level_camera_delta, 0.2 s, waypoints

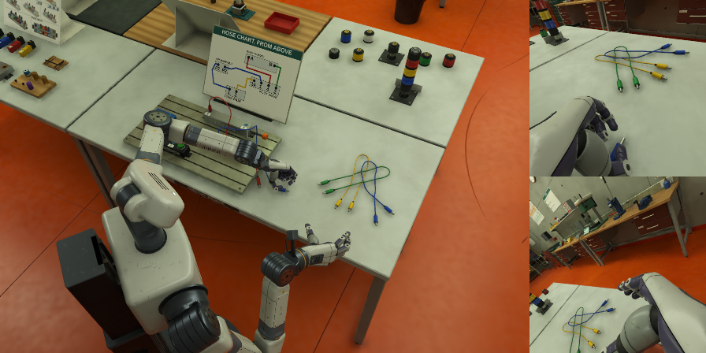R 140 1164 709, 22 38 90, 96 6 -26, 96, tips 15 -12 123, 21 106 124, 4 106 125, -13 107 122, -28 104 102. L 26 1373 1030, 22 90 -38, -86 -1 -51, 12, tips 18 -27 106, 18 -66 108, 6 -44 74, -10 -40 66, -21 -39 59. Base. Camera 1400, -3 78 62, 100 4 0

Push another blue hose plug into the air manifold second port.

R500500500 L499496501493501495501t500500500i500500500m500500500r500500500l500500500
